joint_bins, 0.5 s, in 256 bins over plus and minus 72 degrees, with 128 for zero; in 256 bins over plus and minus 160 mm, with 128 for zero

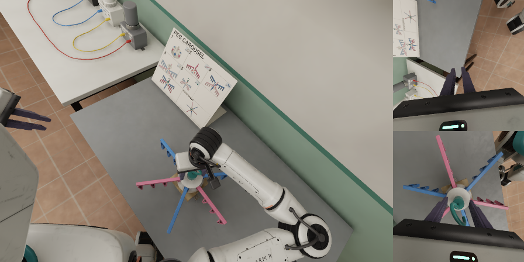R joints 88 75 -76 131 -83 99 -138, 330 -298 173, 0 0 -100, -25 97 0, 67. L joints 102 63 -81 127 -89 82 -49, 438 196 250, 38 -21 -90, -83 37 -43, 19. Torso joints 355. Base. Camera 134 -224 832, 49 -11 -86, 3 -99 14

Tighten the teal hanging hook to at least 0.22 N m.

126 128 128 128 127 127 83 61 127 128 128 128 127 127 128 38 131 128 128 128
